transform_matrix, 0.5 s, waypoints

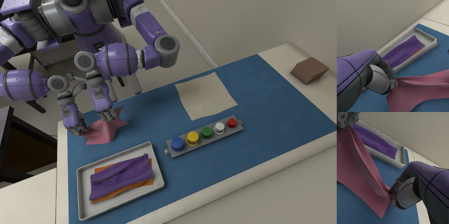R 412 -173 51, 8 4 -100, 98 -20 7, 0, tips 10 43 123, 19 53 126, 4 59 124, -13 51 121. L 447 -35 132, 5 1 -100, -100 2 -5, 0, tips 17 -50 121, 21 -63 125, 4 -59 124, -12 -58 122. Base. Camera 867 122 674, -53 12 -84, 35 93 -9
right matrix: 0.201 0.976 0.078 0.412 0.978 -0.205 0.042 -0.173 0.057 0.068 -0.996 0.051; gripper: 0.000; thumb: 0.010 0.043 0.123; index: 0.019 0.053 0.126; middle: 0.004 0.059 0.124; ring: -0.013 0.051 0.121
left matrix: -0.021 -0.999 0.045 0.447 -1.000 0.021 0.006 -0.035 -0.007 -0.045 -0.999 0.132; gripper: 0.000; thumb: 0.017 -0.050 0.121; index: 0.021 -0.063 0.125; middle: 0.004 -0.059 0.124; ring: -0.012 -0.058 0.122
base: 0.000 0.000 0.000

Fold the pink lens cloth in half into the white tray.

right matrix: 0.197 0.977 0.078 0.427 0.979 -0.201 0.041 -0.189 0.056 0.068 -0.996 0.081; thumb: 0.018 0.064 0.113; index: 0.020 0.036 0.119; middle: 0.004 0.055 0.122; ring: -0.013 0.050 0.121
left matrix: -0.026 -0.999 0.039 0.447 -1.000 0.026 0.006 -0.035 -0.007 -0.039 -0.999 0.132; thumb: 0.017 -0.062 0.114; index: 0.020 -0.049 0.120; middle: 0.004 -0.056 0.122; ring: -0.012 -0.059 0.122
